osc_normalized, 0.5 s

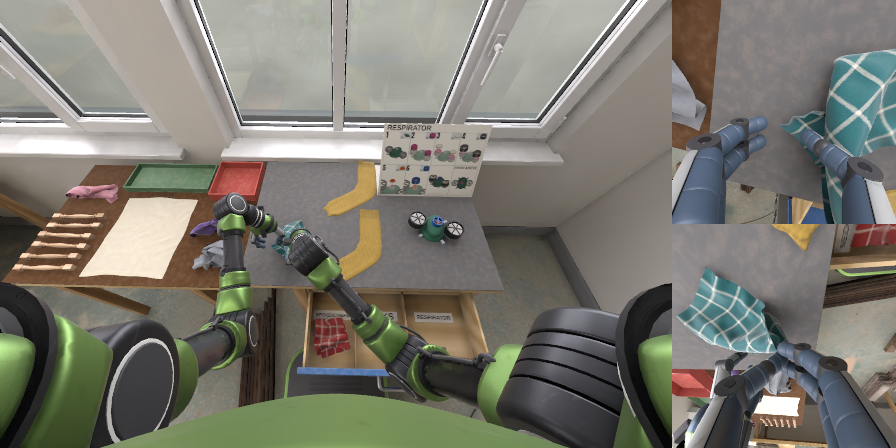R 439 149 878, 10 37 -92, -99 1 -10, 0, tips 0 -4 146, 12 2 147, -12 2 147. L 529 248 810, -1 3 -100, 18 -98 -3, 36, tips 0 27 145, 12 -26 147, -12 -27 147. Base. Head 0 57. Camera 103 1 1601, 54 0 -84, 0 -100 0

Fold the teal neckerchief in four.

[-0.011, -0.005, -0.007, 0.014, 0.001, 0.001, 1.00, 0.000, 0.000, 0.000, 0.000, 0.000, 0.000, 0.000, 0.000, 0.000, -0.015, -0.032, -0.130, 0.000, 0.000, 0.000, 0.43, 0.000, 0.000, 0.000, 0.000, 0.000, 0.000, 0.000, 0.000, 0.000, 0.000, 0.000, 0.000, 0.000, 0.000]
